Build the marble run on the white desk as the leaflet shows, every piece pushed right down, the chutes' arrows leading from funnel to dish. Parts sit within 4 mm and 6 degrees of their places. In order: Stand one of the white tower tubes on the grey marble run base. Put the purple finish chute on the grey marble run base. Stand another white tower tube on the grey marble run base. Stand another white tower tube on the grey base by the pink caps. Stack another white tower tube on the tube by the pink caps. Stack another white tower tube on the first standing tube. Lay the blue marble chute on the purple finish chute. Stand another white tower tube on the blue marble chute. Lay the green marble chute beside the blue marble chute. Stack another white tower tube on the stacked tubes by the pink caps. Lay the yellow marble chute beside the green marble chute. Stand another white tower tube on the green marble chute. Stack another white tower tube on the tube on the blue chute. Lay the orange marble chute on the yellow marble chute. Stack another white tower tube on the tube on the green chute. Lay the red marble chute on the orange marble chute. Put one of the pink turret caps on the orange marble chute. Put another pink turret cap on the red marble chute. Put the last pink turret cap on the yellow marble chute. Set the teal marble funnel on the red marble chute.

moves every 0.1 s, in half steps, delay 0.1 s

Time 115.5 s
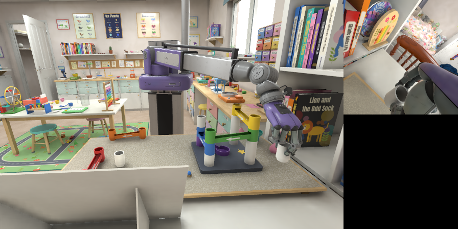C518 R579563369501600500517500401029t515526622i524570623m506569623r492528567l483530558e559512418

R410444523t501514496i499493499m500493498r500500497
R410448529t501517495i499491499m500492497r500500497
R410454536t501519494m499491497
R410456542
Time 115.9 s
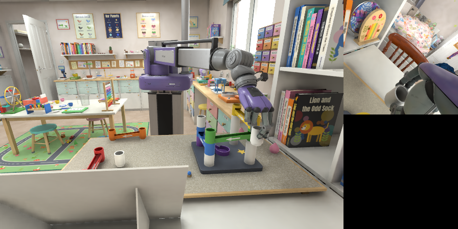C518 R557551376501600500517500401029t515526621i524570623m506569622r492528564l483531556e538500425

R410456548t501517494i499491498
R414458551t501516495m500492497
R418464553t501515496i499492499m501493498
R429482548
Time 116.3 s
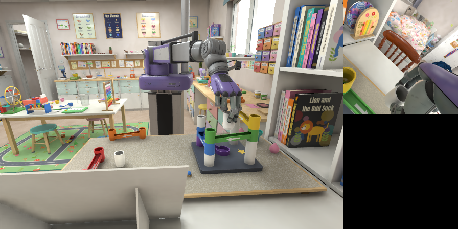C518 R539543386501600500517499401029t515526621i524570623m506569622r492528564l483531556e521493437

R442498541t501516495i499491498m500492497
R467514526
R486520511t501514496i499493499m500493498
R497514503t501515496i499493499m500493498
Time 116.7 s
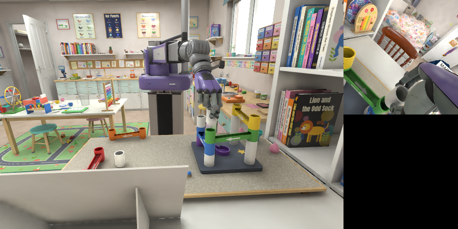C518 R531544392501600500517500401029t515526622i524570623m506569622r492528564l483531556e515494443

R498504501t502517495i499491499m500492498
Ri499491498
Rt502516495
Rt501514496i499493499m500493498
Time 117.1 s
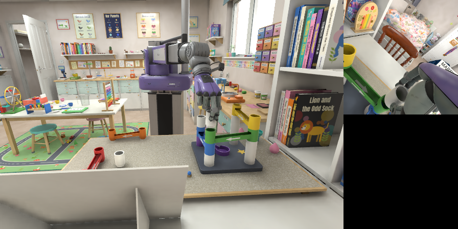C518 R531546392500600500517500401029t515526622i524570623m506570623r492528564l483531556e514495443

R499504504499500498500i499493499
R497512503497500495500
R497512503497500495500
R497510503
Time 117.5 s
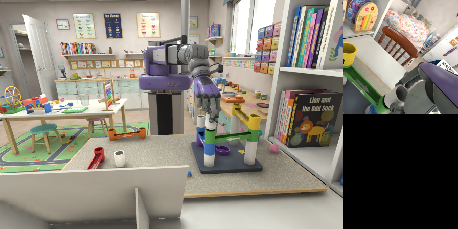C518 R531548392503600499517498401029t515526622i524570623m506570623r492528564l483531556e513498443

R498510501
R498512501t501513497
R499512502
R499510502t501512497m500494498
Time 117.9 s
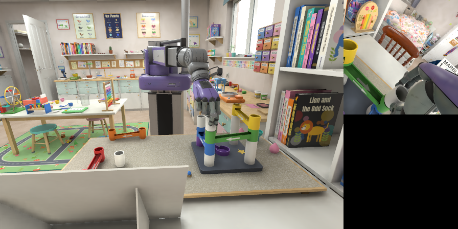C518 R531551392503600499517498401029t515526622i524570623m506570623r492528564l483531556e513500443

hold
R498504501i499493499
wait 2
R500500500t501510498i499494499m500495499
R498498501t500503500i500498500m500498500r500500499
R498498501t500499500i500501500m500501500r500500501
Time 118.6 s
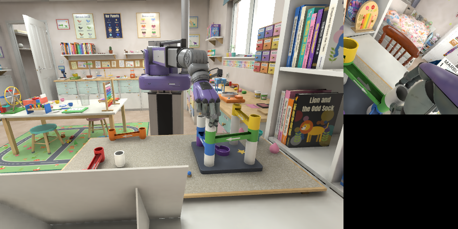C518 R531551392503600499517498401030t515525622i524570623m506570623r492528564l483531556e513500443

Rr499500500
Ri500501500m500501500r500500499
Rt500499500i500501500m500501500r500500499
Rt500497500i500503500m500503500
Rt500495500i500504500m500504500
Rt500496500i500504500r500500503l500500502
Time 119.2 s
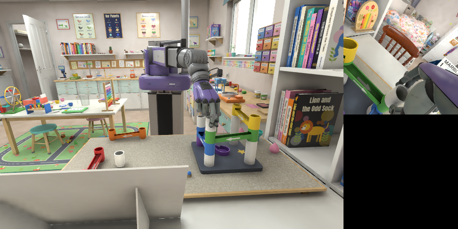C518 R531551392503600499517498401038t515521622i524574623m506574623r492528564l483531557e513500443

Rt500498500r500499505l500500505
R499494502i499500500r499501508l500501510
R499478502t500497500i499503500m500504500l500500506
R496460501t500496500i500504500m500505500r499501504l500500506
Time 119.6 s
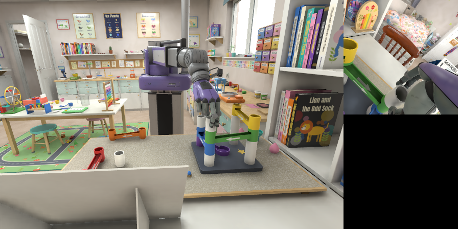C518 R531550392503600499517498401042t515519622i524576623m506576623r492529571l483531563e513500443

R487442502500502500500t500496500r500501503l500501506
R472432504500506500500r500501503
R438458506500514500500r500501502l500501502
R408494508502522501500r500501501l500501502
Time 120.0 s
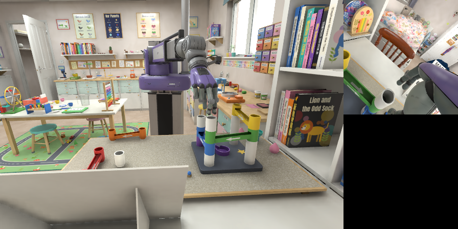C518 R527538392503600498513498401050t515515622i524580623m506580623r492530577l482532569e511491444

R398522507502524501500r500501501
R400538508499524502500
R400546508499526502500
R397544509501526502500l500500501
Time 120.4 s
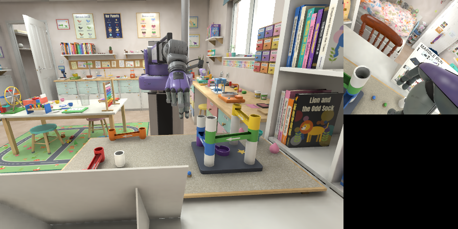C518 R505544394503600499496499400050t515515622i524580623m506580623r492531578l482532570e498493447

R399544510501524502500
R400544508501524502500
R400544508501524502500
R400544508501524502500
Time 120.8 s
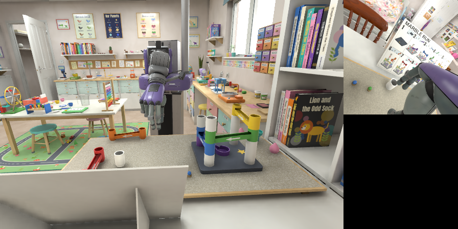C518 R481555395502600499475500403050t515515622i524580623m506580623r492531578l482532570e482503449

R402544508499524502500
R402546508499524502500
R402546508501524502500
R404550507501524502500
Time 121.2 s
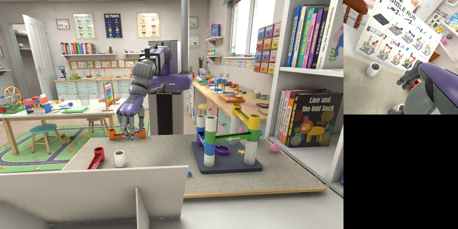C518 R460565397501600500459500409050t515515622i524580623m506580623r492531578l482532570e469511449

R425552505501518502500
R448552505501512502500
R474542505499506502500
R489530501
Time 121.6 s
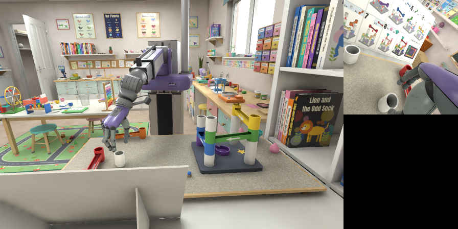C518 R449575398501600500450501413050t515515622i524580623m506580623r492531578l482532570e462518448

R498518501
hold
hold
hold
hold
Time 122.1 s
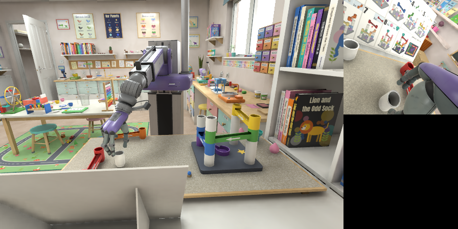C518 R448579398500600500450500413050t515515622i524580623m506580623r492531578l482532570e462522448

R500510500
R502522501t500501500m500498500
R499528502t500504500i500497500m500496500
R499526502t500505500i500495500m500495500
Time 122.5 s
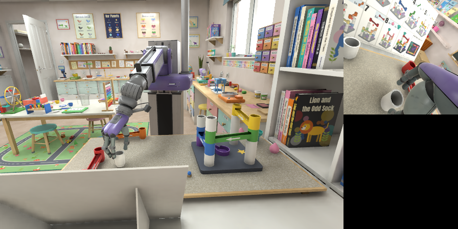C518 R448583398500600500450500413048t515516622i524580623m506579623r492531578l482532570e462526448

R499520502t500508500i500492500m500493500
R499512502t500509500
R499506502i500493500m500495500
Rt500502500m500495500
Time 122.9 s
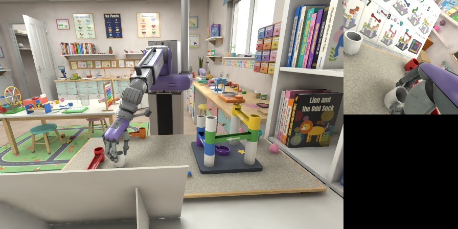C518 R448586398500600500450500413032t515524622i524572623m506572623r492531578l482532570e462529447

Rt500503499i499496499m500497499r500500499
Rt501515495i499491498m500492497r500499496l501500497
Rt503525491i498488497m500489496l502499496
Rt502522492i499489498m500490497r500499496
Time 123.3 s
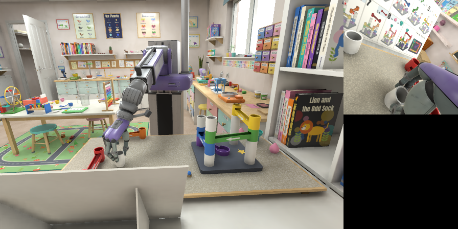C518 R448586398500600500450500413029t515525622i524569623m506570622r492531577l482532569e462529447

Rt502522493i498488498m500489497r500499496l501499496
Rt502520494r500499496l501499496
R498496501t502518495i498489498m500489497r500499496l501499496
R499480502t502516495i499491498m500491497r500499496l501500496
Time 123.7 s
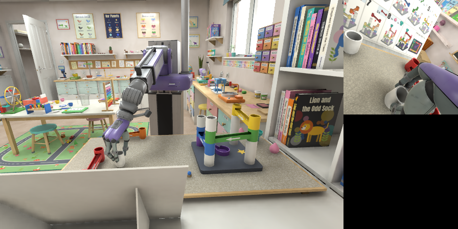C518 R448586398500600500450500413029t515525622i524569623m506570623r492530572l483530563e462528447

R503462503500502500500t502513496i499493499m500493498r500499496l501500497
R522450511500510500500t501512497i499494499m500494498r500499496l501500497
R544444519500518500500t501510497m500495498r500499496l500500498
R569448529500526500500i499494499r500500496l500500498
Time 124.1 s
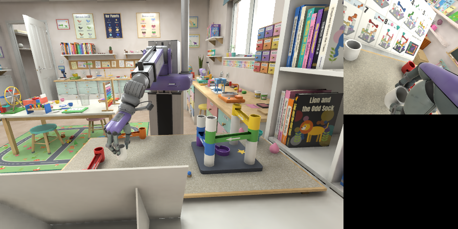C518 R453576400500600500444500417030t515525622i524569623m506570623r492528568l484530559e467521449

R584456533500530500500r500500496l500501499
R592458536500534500500t501512497l500501499
R591456538500534500500t501514496i499493498m500494498r500500497
R591452538502534499500t501515496m500493498
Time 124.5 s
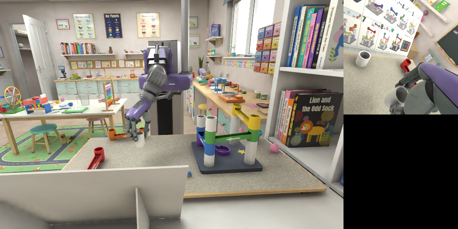C518 R470568406500600499428499431030t515525622i524569623m506570623r492528565l483531557e482515452

R590452535502534499500
R588454535502534499500t502518495i499491499m500492498
R589456537502534499500t502520494i499490499m499490497
R590456535500534500500i499489498
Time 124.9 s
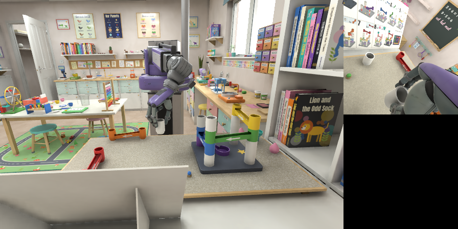C518 R489558413500600500413500451029t515526622i524569623m506570623r492528564l483531556e502507455

R592456536500534500500t502518495i498490498
R592456536502534499500t502515495i498491498m500492497
R589456537502534499500t502513497i499493499m500493498
R590452535502532499500t501512497m500494498
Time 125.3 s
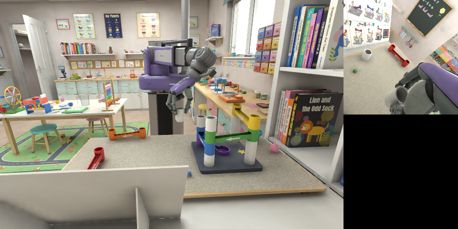C518 R511548422499600499403499477029t515525622i524569623m506569623r492528564l483531556e526497455

R588454535502532499500t501512497i499494499
R576474531502528499500t501511497m500495499
R560496524502524499500i499495499
R536514513t501510498
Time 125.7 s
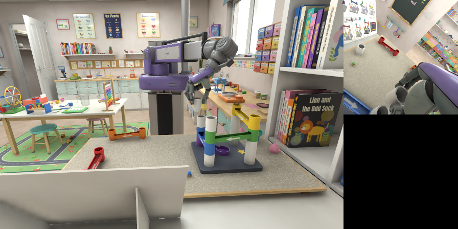C518 R526542428499600499400499496030t515525622i524569623m505570623r492528564l483531556e539492455

R513522504501506498500
R501514502501502498500
hold
R498500501t500510497m501496498
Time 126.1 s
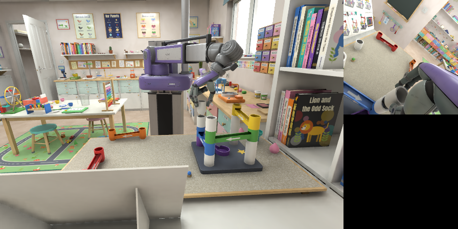C518 R529545429500600500400500501030t515525622i524569623m506570623r492528564l483531556e543495454

hold
hold
Rt501511497m500494498
R499502502t502514496i499493499m499493498
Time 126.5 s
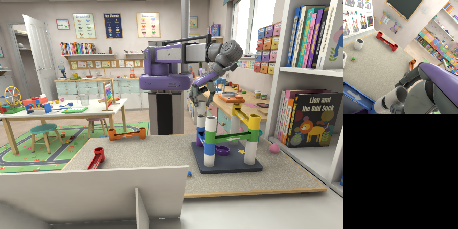C518 R529545429500600500400500501030t515525622i524569623m506570623r492528564l483531556e543495454

R499506502t502515496m499492498
R500510500
R498512499t502514496m500493498
R498512501t502513497
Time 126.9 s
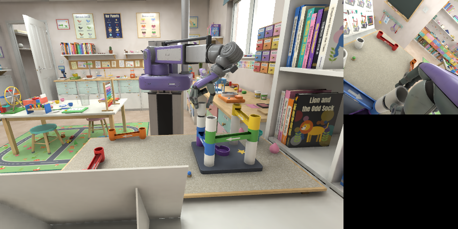C518 R529547429500600500400500501029t515525622i524569623m506570623r492528564l483531556e543496454

R498510501t501512497
R498510501m500494498
R498512501t501511497
R498508501
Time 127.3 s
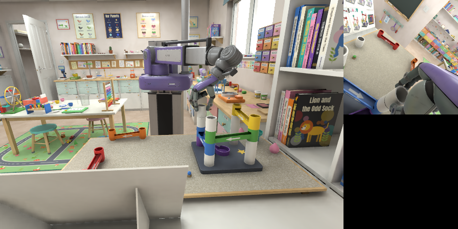C518 R529550429500600500400500501029t515525622i524569623m506570623r492528564l483531556e543499454

Ri499494499m500495499
Rt501512497
Rt501513497
hold
Rt501506498i500497499m500497499r500500499
R499498502t500499500i500499500m500499500r500500499
Ri500501500m500501500r499500500
R498498499r499500500
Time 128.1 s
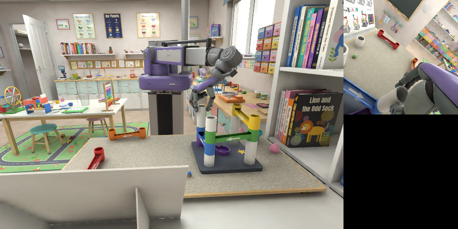C518 R529551429500600500400500501031t515524622i524569623m506570623r492528564l483531556e543499454

Rt500499500i500501500m500502500r500500499
R498498501i500501500r501500500
Rt500495500i500505500m500505500
Ri500506500m500504500r499501505l500500502
